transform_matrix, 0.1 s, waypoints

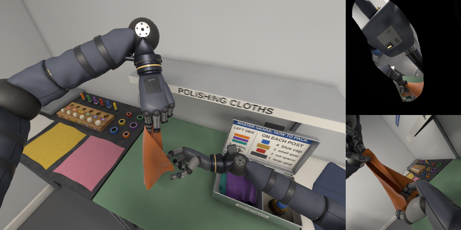R 373 10 255, -50 85 -16, 86 51 0, 35, tips 15 21 124, 24 72 125, 6 72 125, -10 40 66, -21 39 59. L 408 54 422, 0 0 -100, 96 27 0, 0, tips 14 -42 126, 24 -49 125, 7 -49 126, -10 -43 56, -22 -41 51. Head 0 43. Camera 133 0 721, 73 0 -68, 0 -100 0
right matrix: -0.083 0.861 -0.502 0.373 0.133 0.509 0.850 0.010 0.988 0.004 -0.157 0.255; gripper: 0.035; thumb: 0.015 0.021 0.124; index: 0.024 0.072 0.125; middle: 0.006 0.072 0.125; ring: -0.010 0.040 0.066; little: -0.021 0.039 0.059
left matrix: -0.267 0.964 0.002 0.408 0.964 0.267 0.002 0.054 0.001 0.003 -1.000 0.422; gripper: 0.000; thumb: 0.014 -0.042 0.126; index: 0.024 -0.049 0.125; middle: 0.007 -0.049 0.126; ring: -0.010 -0.043 0.056; little: -0.022 -0.041 0.051
head: 0.000 0.750

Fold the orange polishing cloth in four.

right matrix: -0.083 0.860 -0.503 0.373 0.133 0.509 0.850 0.010 0.988 0.004 -0.157 0.255; gripper: 0.036; thumb: 0.015 0.022 0.124; index: 0.024 0.072 0.126; middle: 0.006 0.073 0.125; little: -0.021 0.040 0.059
left matrix: -0.266 0.964 0.002 0.408 0.964 0.266 0.002 0.054 0.001 0.003 -1.000 0.422; gripper: 0.001; thumb: 0.018 -0.076 0.110; index: 0.019 -0.035 0.118; middle: 0.004 -0.033 0.117; ring: -0.011 -0.043 0.056; little: -0.021 -0.041 0.052
head: -0.004 0.748
